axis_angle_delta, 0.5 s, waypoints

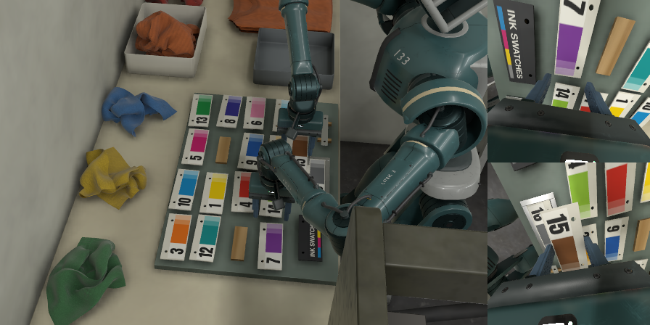R 326 24 117, 0 -1 -100, 100 -6 1, 57. L 389 202 67, 0 1 -100, 100 -10 0, 65. Base. Camera 439 1241 1334, 1 -69 -72, -100 -4 2

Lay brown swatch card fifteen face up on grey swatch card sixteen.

right position: -5.1 1.9 -0.7; rotation: 0.52 0.85 0.05 0.2; gripper: 5.2
left position: 0.1 0.1 0.0; rotation: 0.38 -0.88 0.29 0.2
base: -0.1 0.0 0.0
